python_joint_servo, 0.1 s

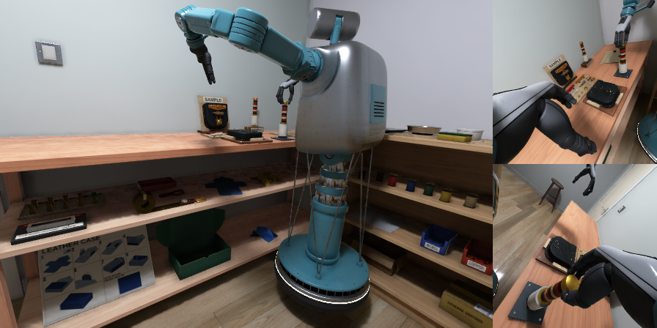R joints 150 39 -132 131 113 -27 7, 383 -77 1039, 0 0 -100, 38 92 0, 30, tips 15 23 124, 24 68 125, 7 69 126. L joints 73 101 -47 97 133 -84 -27, 356 450 1102, -19 -28 -94, -82 58 0, 81, tips 15 1 124, 21 -95 126, 5 -95 125. Torso joints 266. Base. Camera -459 1005 996, 70 -67 -24, -68 -73 5
right.servo_j([2.620, 0.675, -2.302, 2.284, 1.971, -0.473, 0.123])
right.gripper.move(0.030)
right.move_thumb(0.015, 0.023, 0.124)
right.move_index(0.024, 0.068, 0.125)
right.move_middle(0.007, 0.069, 0.126)
left.servo_j([1.273, 1.771, -0.825, 1.693, 2.319, -1.468, -0.465])
left.gripper.move(0.081)
left.move_thumb(0.015, 0.001, 0.124)
left.move_index(0.021, -0.095, 0.126)
left.move_middle(0.005, -0.095, 0.125)
torso.move(0.266)
base.move(0.000, 0.000, 0.000)

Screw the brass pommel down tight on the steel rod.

right.servo_j([2.411, 0.762, -2.093, 2.194, 2.114, -0.662, -0.260])
right.gripper.move(0.038)
right.move_thumb(0.015, 0.018, 0.124)
right.move_index(0.024, 0.074, 0.125)
right.move_middle(0.007, 0.075, 0.126)
left.servo_j([1.273, 1.770, -0.824, 1.692, 2.318, -1.470, -0.465])
left.move_index(0.021, -0.096, 0.125)
